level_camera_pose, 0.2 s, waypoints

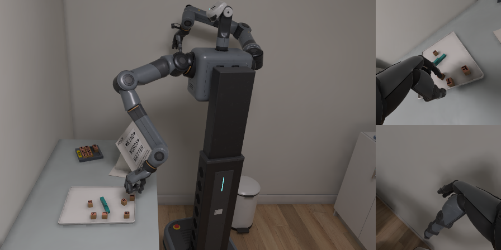R -30 408 1979, 0 100 0, -32 0 95, 96, tips 17 -13 122, 29 106 123, 6 107 125, -18 107 121. L -167 894 1165, 0 100 1, 94 0 34, 17, tips 17 -23 124, 26 -69 125, 6 -44 75, -13 -40 66. Base. Camera 959, 4 42 91, 100 -8 0
R493602745500600500468500595096t500500500i500500500m500500500r500500500 L458724541500600501594500534017t500500500i500500500m500500500r500500500 B500500500

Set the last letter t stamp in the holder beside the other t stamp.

L457725542500600501594500533017i499501500m500500499r500499499
